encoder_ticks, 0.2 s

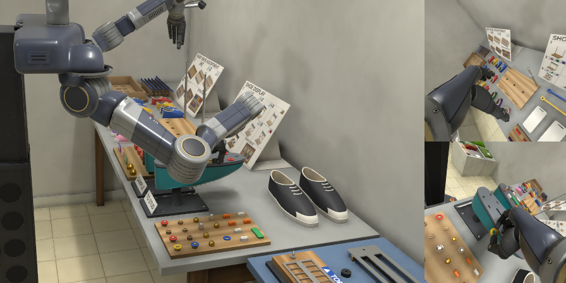R joints 34 67 -70 76 100 -94 -76, 461 -94 173, -2 2 -100, -44 90 3, 9, tips 17 30 107, 18 62 108, 7 44 67, -10 41 61, -22 40 55. L joints 56 100 -57 54 43 -104 53, 539 558 429, -1 0 -100, -34 -94 0, 96, tips 15 12 123, 21 -106 124, 4 -106 125, -13 -107 122, -28 -104 102. Torso joints 644. Base. Camera -43 -1451 753, 33 88 -33, 94 -33 6
2432,2808,1249,2912,3189,981,1187,9,17,30,107,18,62,108,7,44,67,-10,41,61,-22,40,55,2685,3184,1403,2665,2537,866,2652,96,15,12,123,21,-106,124,4,-106,125,-13,-107,122,-28,-104,102,644,0,0,2048

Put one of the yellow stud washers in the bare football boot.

2342,2830,1269,2826,3186,1000,1190,0,17,32,106,19,58,106,7,44,67,-10,41,61,-21,40,55,2686,3184,1404,2666,2538,866,2653,96,15,12,123,21,-106,124,4,-106,125,-13,-107,122,-28,-104,102,644,0,0,2048
